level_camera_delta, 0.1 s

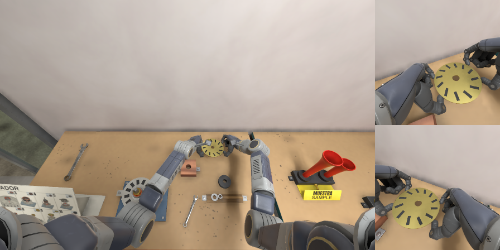R 196 734 442, -44 90 -1, -2 0 100, 30, tips 15 15 107, 16 78 107, 7 43 74, -10 40 66, -21 39 59. L 85 736 441, 44 90 0, 1 -1 -100, 30, tips 16 -15 107, 16 -78 107, 7 -43 74, -10 -40 66, -22 -39 60. Base. Head 0 50. Camera 810, 0 77 64, 100 0 0

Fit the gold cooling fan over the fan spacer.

R496499500500501500501t505499500i500500500m500500500r500500500l500500500 L504498499500500500499t503501500i501501500m500500500r500500499l500500500 B495507500
